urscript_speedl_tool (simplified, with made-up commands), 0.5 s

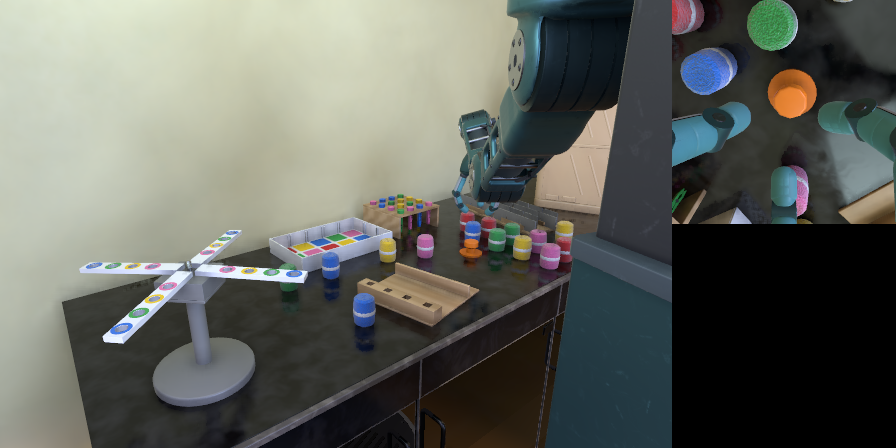R 366 338 1107, 6 99 11, -47 12 -88, 50, tips 0 -33 153, 29 17 152, -28 16 152. Base. Camera 475, -1 32 95, 100 4 0

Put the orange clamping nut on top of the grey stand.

speedl(in_tool([0.000, 0.006, 0.048, 0.00, 0.00, 0.00]), a=5)
rq_move(168)
set_thumb([0.000, 0.000, 0.000])
set_index([0.000, 0.000, 0.000])
set_middle([0.000, 0.000, 0.000])
set_base([0.000, 0.000, 0.000])
